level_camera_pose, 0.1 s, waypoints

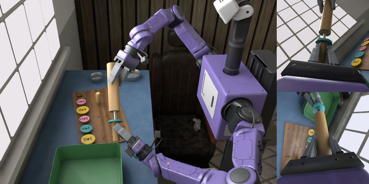R -91 598 937, -50 76 -41, -50 -64 -58, 44. L -78 723 795, -75 -45 49, -4 77 64, 26. Base. Camera 1734, 0 57 82, 100 0 0
R477650484450576459450436442044 L481681449425455549496577564026 B500500500

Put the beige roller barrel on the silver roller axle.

R478655478449575459450435442034 L481681449425455549496577564000
